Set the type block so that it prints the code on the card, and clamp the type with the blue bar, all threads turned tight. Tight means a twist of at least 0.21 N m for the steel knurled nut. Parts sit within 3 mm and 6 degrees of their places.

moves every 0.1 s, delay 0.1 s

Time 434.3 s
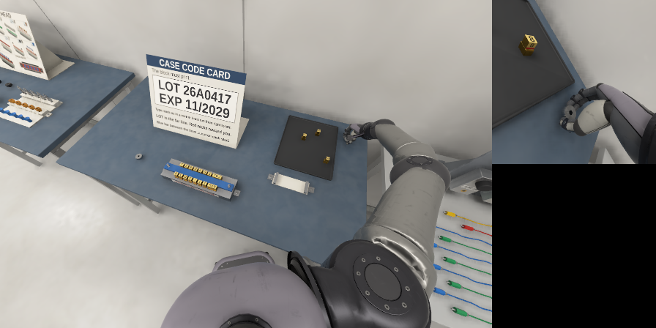C559 R611657377500600501508499600022t513523604i520556605m506557605r492534552e586582291 E490559

Rt500506499i500497500m500495499r500500498
Rr500500498
R499497499r500500498
R499489499r500500498
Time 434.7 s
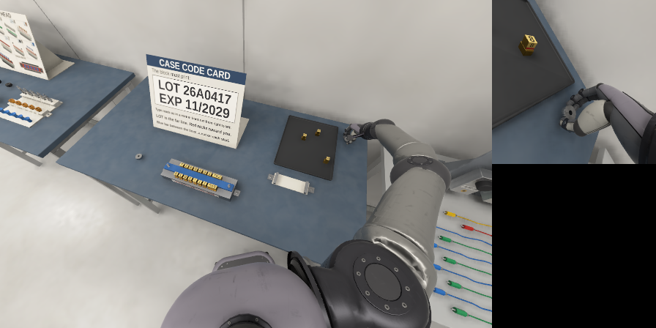C559 R612657377500600501508499600022t513522604i520556605m506557605r492534550e586582291 E490559

R499479499
R498467498t500508498m499496499r500501498
R493460496500497500500
R479465490500489500500e518480477
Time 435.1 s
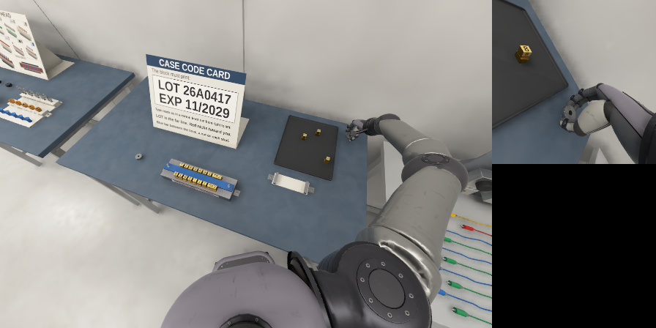C559 R611648377500600501507499600022t512522604i520556605m505557605r492535548e590575288 E490559

R463475482500479500500e521487472
R449484476500471500500i499496499r500501499e520492471
R442489472500467500500t501509498m500495498e515497472
R438492471500465501500t501510498i499495499m500494498
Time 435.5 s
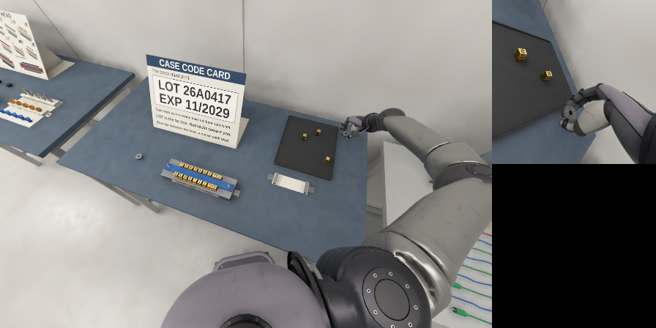C559 R596641370500600501477499597022t512522604i520556605m505557605r492536547e597571278 E490559

R437493470500464501500t501511497
R437494470500463501500i500494498m500494498
R437495470500463500500
R436496470499464500500
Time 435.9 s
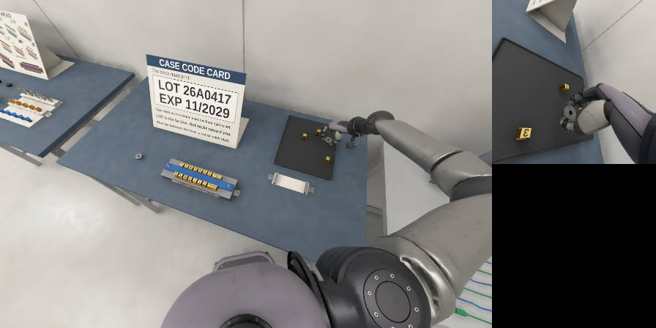C559 R574639360500600501437499578021t513523604i520555605m505557605r492536547e599571273 E490559

R437496470499464500500
R437496471499464501500
R437497471500464501500
R436497471500464501500
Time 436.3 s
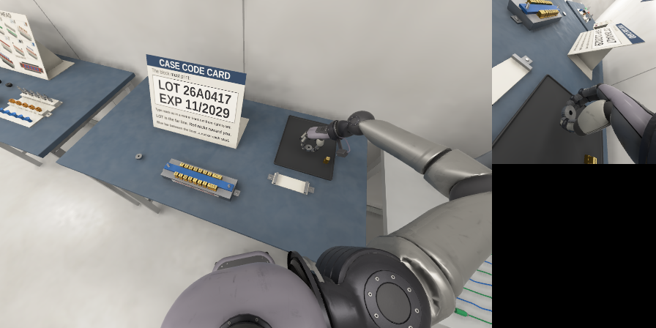C559 R552638350500600501410499544021t513522604i520555605m505557605r492536547e598571276 E490559

R437498470500464501500
R438498470499464500500t500509498i499496499e485500526
R438498470499464500500t500508498m501495499e482500529
R438498471500464500500m501496499e477501533
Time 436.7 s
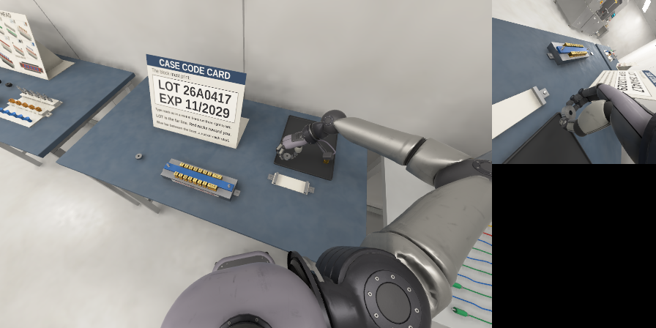C559 R528637338499600500400499495021t512522604i520555605m505557605r492536547e593570284 E490559

R438498471500464501500e472500535
R438499471500465501500e467500536
R438500470500465500500e461501538
R439500471500465500500e456502537
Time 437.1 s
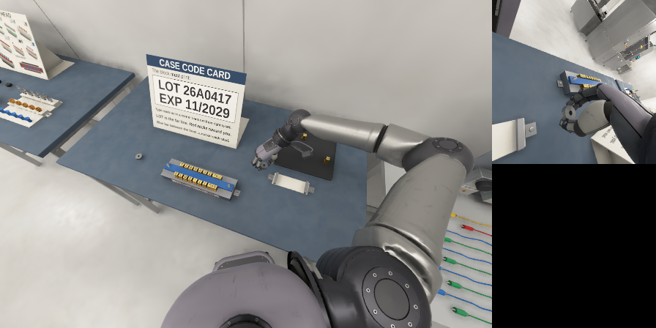C559 R508638329499600500409499458022t512522604i520555605m506557606r492536547e582570297 E490559

R441500472500466500500e452502535
R446501474500470500500e452503530
R453501477500474500500t501510498i499495499m499495498
R463502482500479500500t501511498m499494498
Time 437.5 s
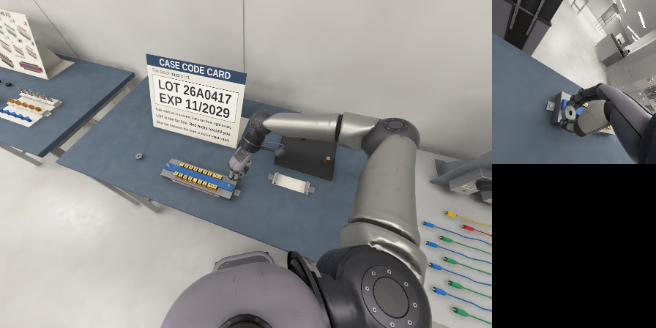C559 R488638319500600499435499424021t512522604i520555605m505557605r492536547e566570308 E490559

R473503486500484501500t502512498i499494499
R484504492500491501500t501510498i499495499
R492505496t501508498i499496499m500496499
R498504499
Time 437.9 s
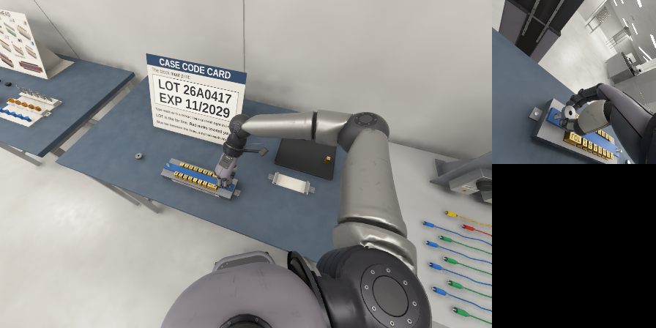C559 R482639316499600499443499418021t512522605i520556605m505557605r492536547e558572311 E490559

R499504499
hold
hold
hold
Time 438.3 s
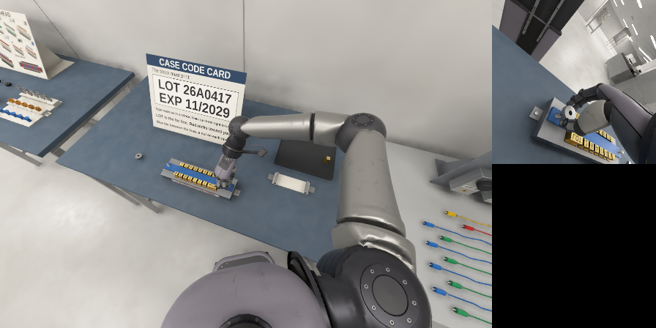C559 R482640316499600499443499418022t512522604i520556605m505557606r492536547e557572311 E490559

hold
hold
R500500499
hold
R500500499
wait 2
Re498494501
hold
R499499499e488473503
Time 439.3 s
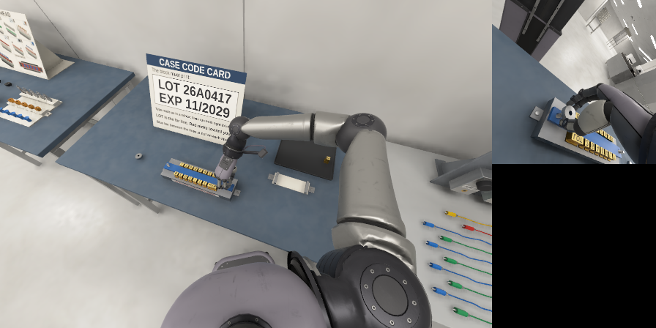C559 R482641316499600499443499418022t512522604i520556605m505557606r492536547e557571311 E490559

Re483464503
R500499500500500499500e480461502
Re480466500
Re478469499
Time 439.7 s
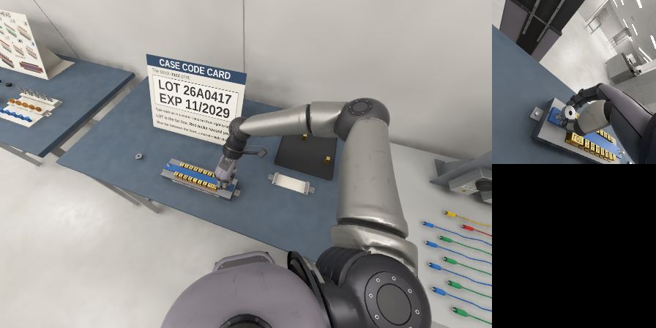C559 R482641316499600499443499418022t512522604i520556605m505557606r492536547e551559312 E490559

Re476470498
Re478475497
R501501499501500499500
R501503498
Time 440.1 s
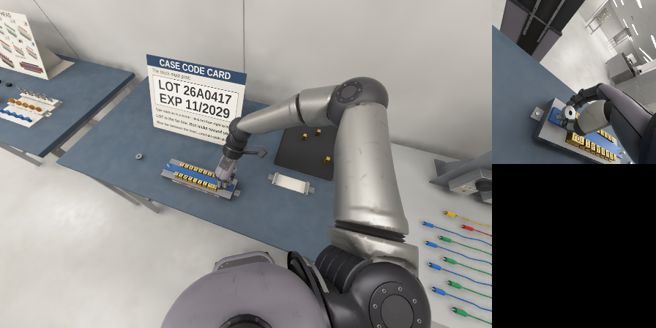C559 R483641316500600499443499418022t512522604i520556605m505557606r492536547e543551311 E490559

R501505498501500499500
R500505499
R500505499
R499504499
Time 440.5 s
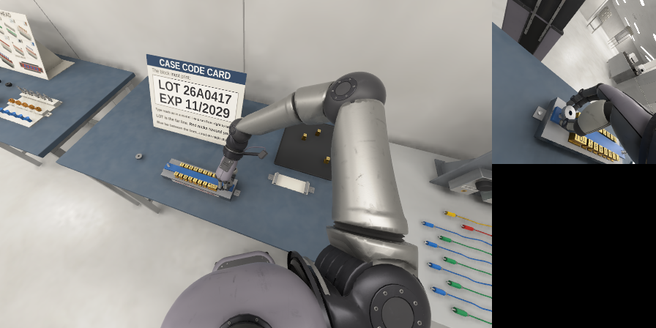C559 R483643316501600500443500418022t512522604i520556605m505557606r492536547e543551311 E490559

R500505499
R500505499
R500504499
R499503499500501500500
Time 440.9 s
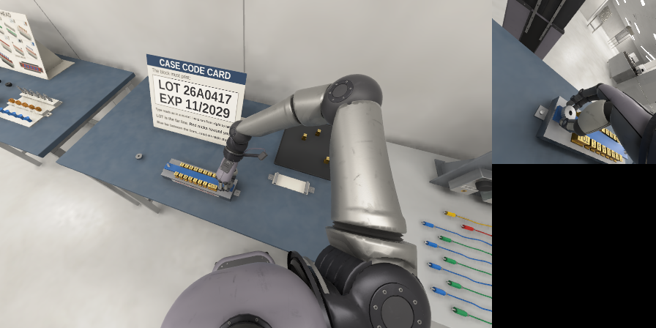C559 R483645316501600500443500418022t512522604i520556605m505557606r492536547e542552312 E490559

R500502499500504500500
R500501499500510500500
R500501499500519500500t500510498i499495499m500495499
R500501499500531500500t501511497i499494498m500494498
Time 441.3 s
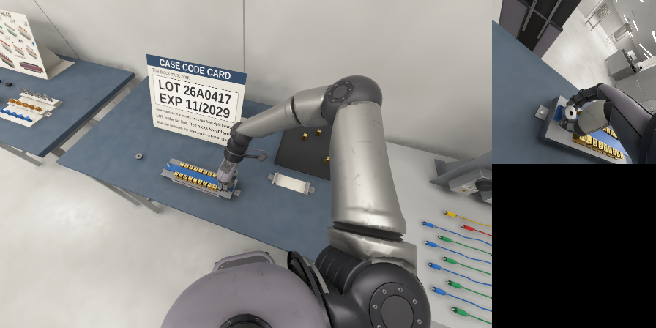C559 R483645316500600500435500424021t511522604i519555605m505557605r492536547e544552312 E490559

R500501500500546499500t502512497
R500501500500558499500
R500500500500564500500
R500500500500566500500
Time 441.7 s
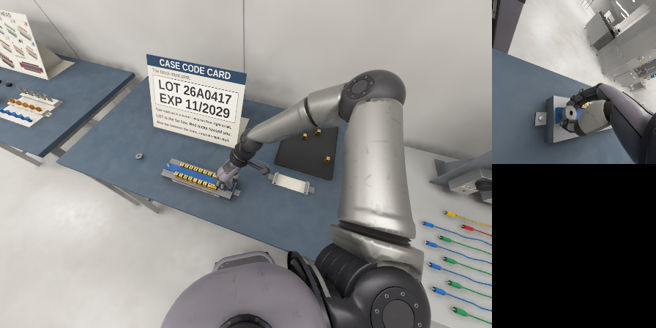C559 R483646316501600499405501467021t511522604i519555605m505557605r492536547e550546309 E490559

R500500500500566500500
R500500500500566500500
R501500500500565500500e481497502
R501501500501565500500
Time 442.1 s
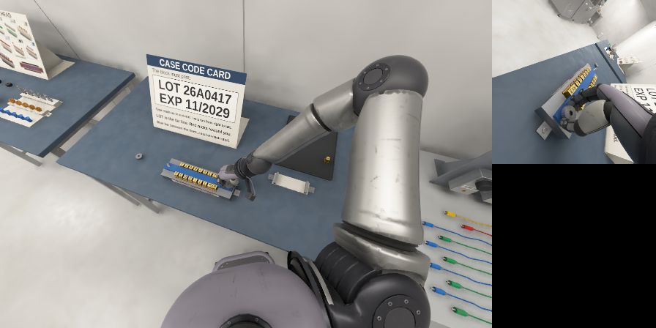C559 R483645316499600498416500555021t511522604i519555605m505557605r492536547e547541308 E490559

R501501500501565499500
R501501500500565499500e465515509
R501501500500565499500
R502500500500565499500
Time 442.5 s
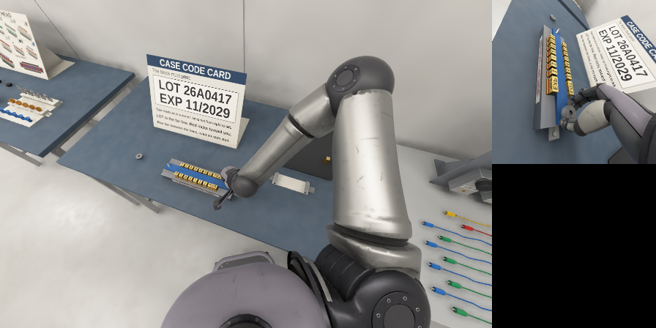C559 R483646317499600499481501598021t512522604i520555605m505556605r492536547e536546310 E490559

R502500499500565499500
R501501499500565499500
R501501499500565499500
R501501499500565500500e484529504
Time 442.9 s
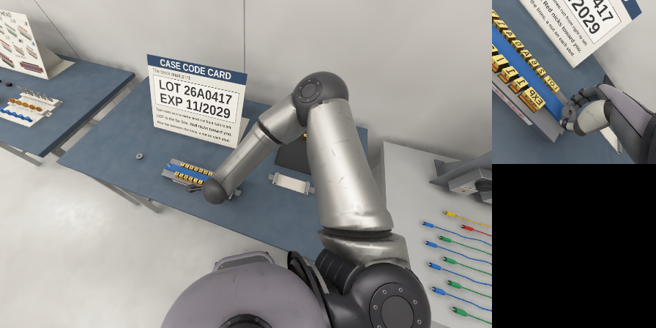C559 R483646316499600500557501582021t513522604i520556605m505556605r492536547e525554312 E490559

R501501499500565500500
R501501499500565500500
R501500499500565500500t499512497m500496499
R501500499500566500500
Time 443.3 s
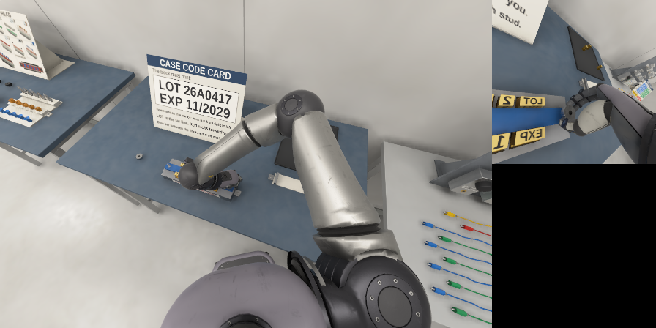C559 R483646316499600501597501526021t513522604i520555605m505555605r492536547e522563313 E490559

R501501499500566500500
R501501499500566500500
R501501499500565500500
R500501499500565500500
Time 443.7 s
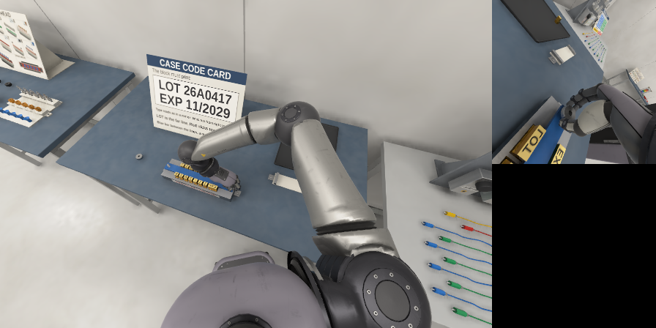C559 R483646316500600501586500448021t512521604i519554604m505555605r492536547e526568313 E490559

R500501499500566501500
R500501499500566501500e541512502
R500500499500566501500
R500501499500566500500
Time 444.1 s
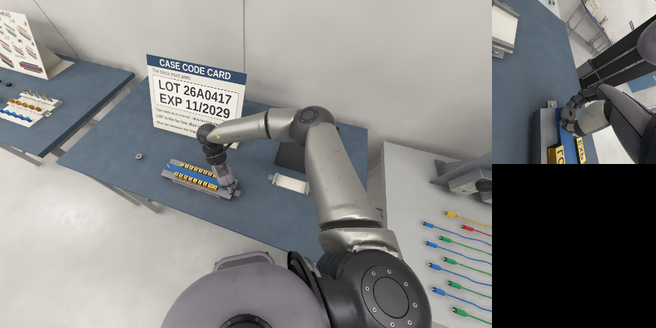C559 R483645316501600500513500401021t511521604i519554604m505555605r492536547e539571314 E490559

R500501500500566500500
R500500500500558500500t504513497m500497499
R500500500500537501500
R499500500501517501500
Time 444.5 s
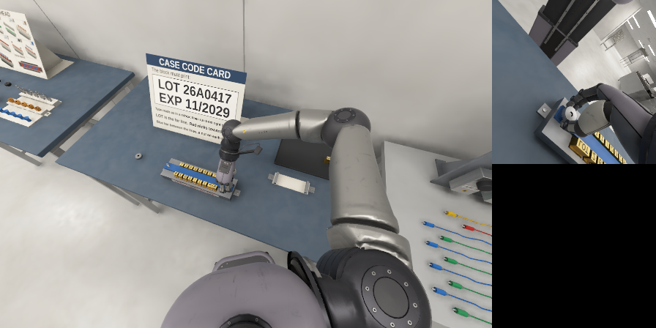C559 R483645316501600499447500415021t509521604i519554604m505556605r492536547e553570312 E490559

hold
hold
hold
Rt505514497m500496499
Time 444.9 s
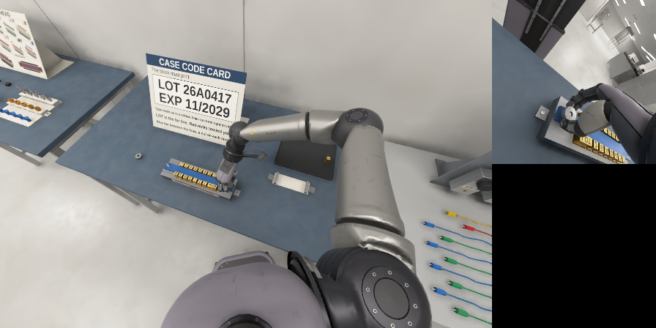C559 R483645316501600499444500417021t510521604i519554604m505556605r492536547e555570312 E490559

hold
hold
hold
R500501500
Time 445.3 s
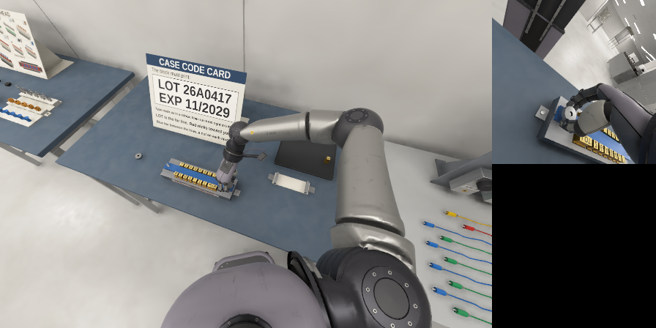C559 R483645316501600499444500417021t511521604i519554604m505556605r492536547e555570312 E490559

Rt503508498i500497499m500497499
R501500500501497500500t501502500i500499500m500499500
R501499501501491500500t500499500i500501500m500501500
R501500501501481500500t500498500i500503500m500503500
R501500501501470501500t500497500i500504500m500504500
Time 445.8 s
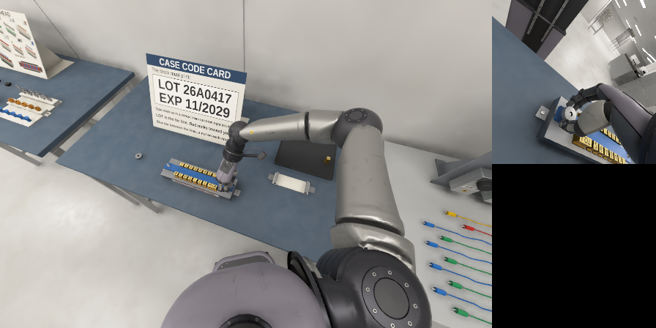C559 R483645316501600499449500414024t511520605i520555605m505557606r492536547e553570312 E490559

R500500501501455501500t500496500i500504500m500504500
R498500501501443500500m500504500r500500501
R498500500500436500500t501498500i500502501r500499504
R498499500500434499500i500502501
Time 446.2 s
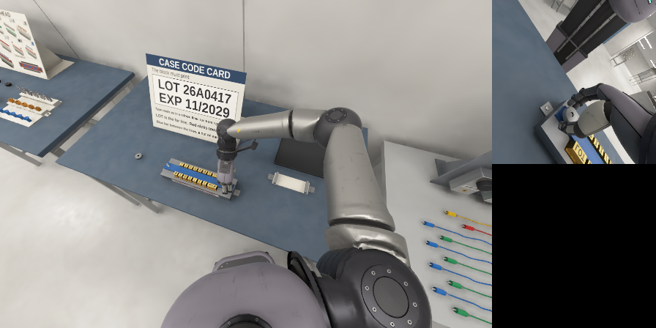C559 R483645316500600500513500401032t511516605i520560605m505562606r492536548e539571314 E490559

R499499499500433500500t501500500r500499505
R500499500501433500500i500501500r500499505
R500499500501433500500i500501500
R500499500501433499500m500499500
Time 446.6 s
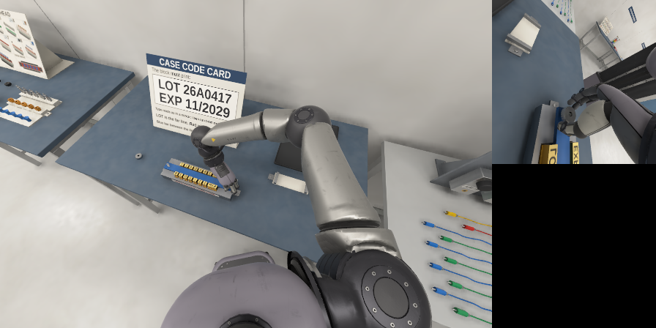C559 R483645316499600500575501434033t512516605i520561605m505563606r492534554e527568314 E490559

R499499499500433499500r500500501
R499499499500434500500r500500501
R499499499500434500500
R500500499500434500500
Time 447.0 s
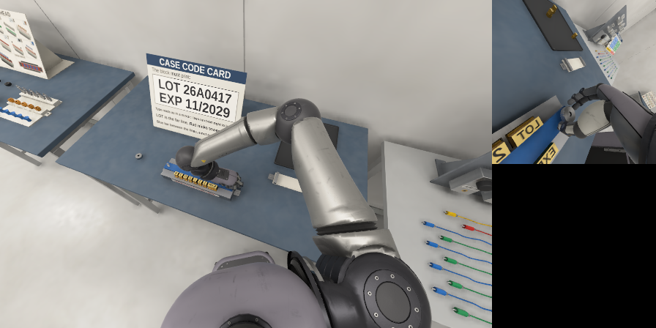C559 R483645317499600500599501511033t512516605i520562606m505562606r492534555e523562313 E490559

R500500499500434500500e511479499
R500499499500434500500
R500499499500434500500
R500499499500433500500
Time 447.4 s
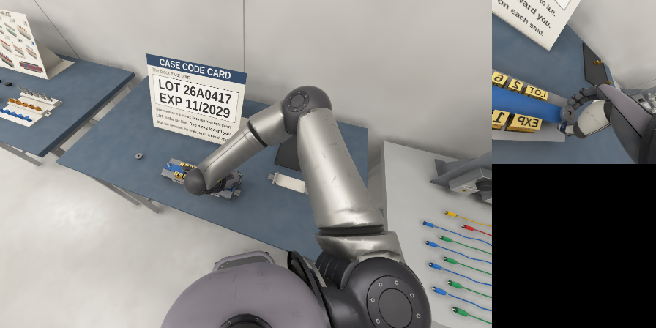C559 R483646317499600500560501580033t512516605i520562606m505562606r492534555e527554312 E490559

R499499499500433500500
R499499499500433500500
R499499499500434500500
R500499499500434501500
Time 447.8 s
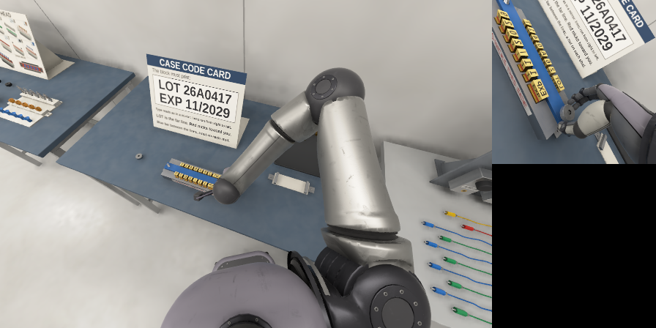C559 R483646317500600499482501598033t512516605i520562606m505562606r492534555e538546310 E490559

R500499499500434501500e538488491
R500499499500434501500
R500499500500433500500
R500500501500433500500
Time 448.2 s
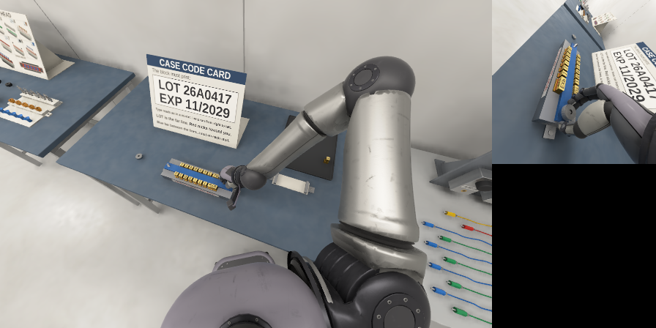C559 R483646316500600499416500554033t512516605i520562606m505562606r492534555e549542307 E490559

R500500501500434500500
R500500501500434500500
R501500501500434500500e490520510
R501500501500437500500
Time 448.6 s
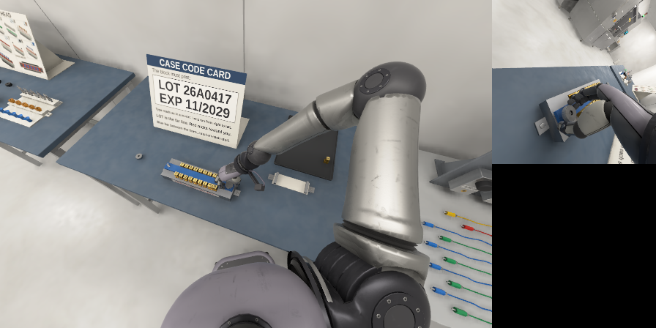C559 R483646316500600500403500474033t512516605i520562606m505562606r492534555e550547309 E490559

R499499500500447500500
R499499499499460500500t501506500i500494500m500494500
R499499498499474499500
R500499498500486499500i500494500m500494500
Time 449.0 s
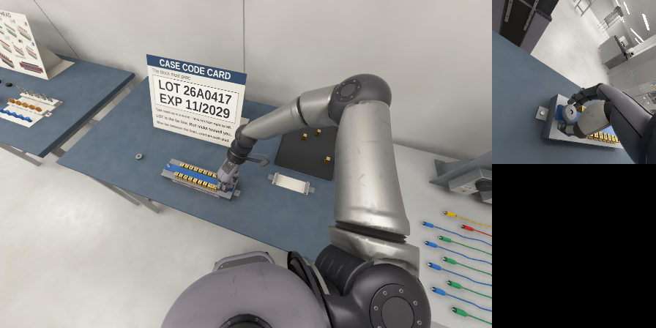C559 R483646316500600500436500423028t512518605i520559606m505559606r492534555e543553312 E490559

R500499499500497500500t500505500i500499500m500500499
R500499499500507500500t500502499i500498499m500497498
R500500500500518500500t501507498i500496499m500495498r500500499
R500499499500530500500t501510497i499493498m500492498r500500497
